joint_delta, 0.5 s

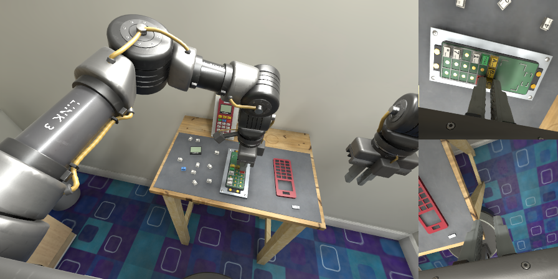R joints 121 45 -123 123 -70 13 -9, 447 -318 111, 0 0 -100, -13 -99 0, 18. L joints 101 -7 -110 85 -70 13 89, 493 -37 39, 0 0 -100, 100 -6 0, 9. Torso joints 607. Base. Camera 129 13 541, 67 11 -73, 17 -99 0

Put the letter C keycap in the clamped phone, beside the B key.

L501502503503498500506509 B500500500
